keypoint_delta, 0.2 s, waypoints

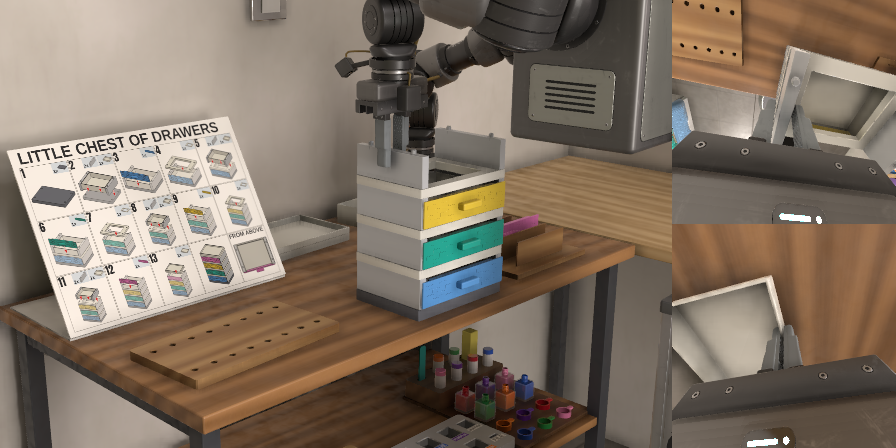R 163 551 2015, 0 100 0, 75 0 -67, 3. L 84 333 1527, 0 100 0, 73 0 69, 24. Camera 1361, 0 28 96, 100 0 0

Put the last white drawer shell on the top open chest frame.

R500500500503500497496500503 L500499500500501501500501501
